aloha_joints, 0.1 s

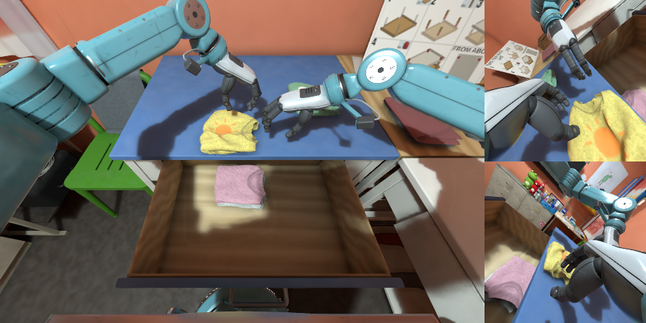R joints 93 49 -76 101 111 -50 -38, 548 -96 854, 5 27 -96, 17 95 27, 44, tips 15 18 125, 21 76 125, 4 76 126. L joints 104 14 -77 63 100 -71 -34, 630 7 868, -1 5 -100, -17 98 5, 43, tips 15 -18 124, 21 -76 126, 4 -76 126. Torso joints 142. Base. Head 0 55. Camera 218 0 1181, 57 0 -82, 0 -100 0
[1.813, 0.250, -1.348, 1.105, 1.753, -1.231, -0.591, 0.45, 0.015, -0.018, 0.124, 0.021, -0.076, 0.126, 0.004, -0.076, 0.126, 1.627, 0.849, -1.326, 1.771, 1.942, -0.874, -0.664, 0.45, 0.015, 0.018, 0.125, 0.021, 0.076, 0.125, 0.004, 0.076, 0.126, 0.142, 0.000, 0.000, 0.000, -0.001, 0.959]

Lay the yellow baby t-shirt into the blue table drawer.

[1.834, 0.117, -1.389, 0.966, 1.714, -1.267, -0.588, 0.51, 0.015, -0.015, 0.124, 0.021, -0.079, 0.126, 0.004, -0.079, 0.126, 1.568, 0.836, -1.319, 1.791, 1.935, -0.803, -0.688, 0.51, 0.015, 0.015, 0.125, 0.021, 0.079, 0.125, 0.004, 0.079, 0.126, 0.142, 0.000, 0.000, 0.000, -0.002, 0.958]
